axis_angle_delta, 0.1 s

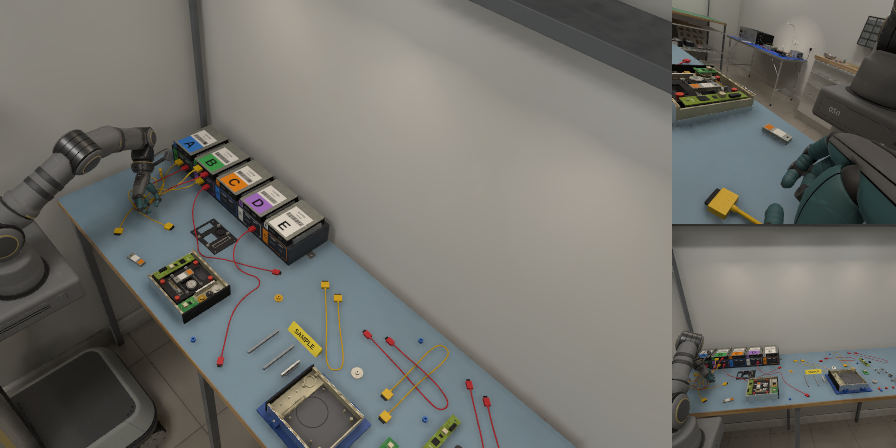R 456 26 48, 13 -47 -87, -93 -36 5, 9, tips 14 24 91, 15 55 92, 5 37 63. Base. Camera -26 -1078 1203, 54 45 -72, 71 -70 10

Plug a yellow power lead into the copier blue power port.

position: 0.5 -1.9 -2.4; rotation: -0.05 0.00 1.00 0.8; gripper: 1.0; thumb: 0.0 0.0 -0.1; index: 0.0 0.0 0.0; middle: 0.0 -0.1 0.0
base: 0.0 0.0 0.0
